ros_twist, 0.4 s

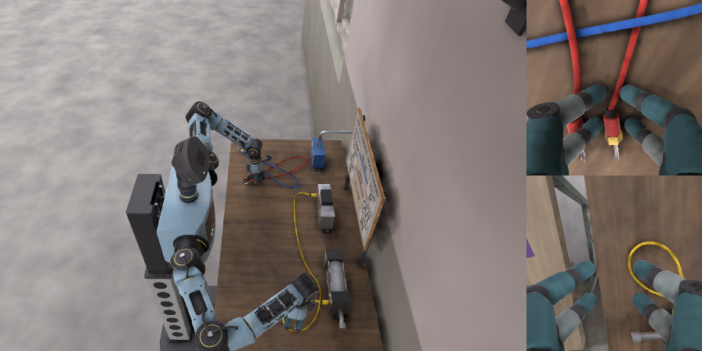R 412 -331 1039, -13 1 -99, 9 100 0, 36, tips 18 -26 131, 19 26 131, -19 26 131, -19 -27 131. L 278 488 865, 3 2 -100, 49 -87 0, 13, tips 19 13 131, 19 -16 131, -19 -19 131, -19 19 131. Base. Camera 305 -913 2342, 0 69 -72, 100 1 1

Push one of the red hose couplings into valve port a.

right_twist: {linear: {x: 0.000, y: 0.000, z: 0.000}, angular: {x: 0.00, y: 0.00, z: 0.00}}
right_gripper: {position: 0.035}
right_thumb: {thumb_x: 0.000, thumb_y: 0.000, thumb_z: 0.000}
right_index: {index_x: 0.000, index_y: 0.000, index_z: 0.000}
right_middle: {middle_x: 0.000, middle_y: 0.000, middle_z: 0.000}
right_ring: {ring_x: 0.000, ring_y: 0.000, ring_z: 0.000}
left_twist: {linear: {x: 0.001, y: 0.001, z: 0.002}, angular: {x: 0.00, y: 0.00, z: 0.00}}
left_gripper: {position: 0.001}
left_thumb: {thumb_x: 0.000, thumb_y: -0.012, thumb_z: 0.000}
left_index: {index_x: 0.000, index_y: 0.011, index_z: 0.000}
left_middle: {middle_x: 0.000, middle_y: -0.012, middle_z: 0.000}
left_ring: {ring_x: 0.000, ring_y: 0.012, ring_z: 0.000}
cmd_vel: {linear: {x: 0.000, y: 0.000}, angular: {z: 0.000}}
